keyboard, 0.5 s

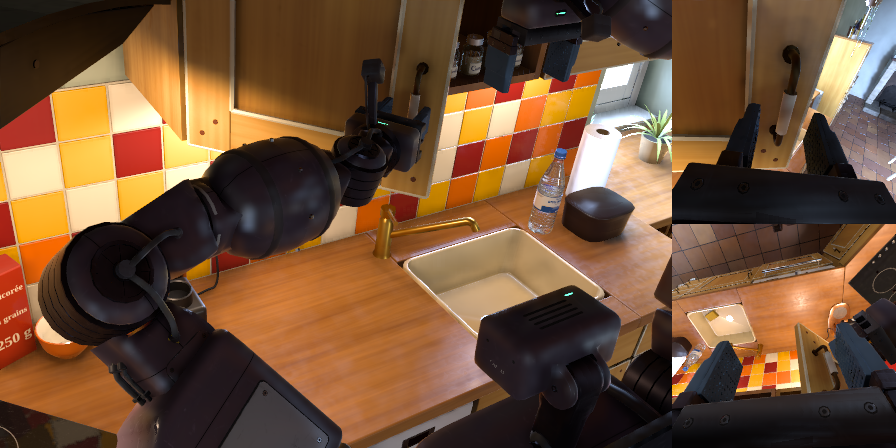R 275 335 888, 0 100 0, -86 0 -51, 94. L 132 433 940, 43 -3 90, 90 0 -43, 46. Camera 1154, 5 55 83, 100 -8 0

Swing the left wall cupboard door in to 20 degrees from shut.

L> d13 w26 x45
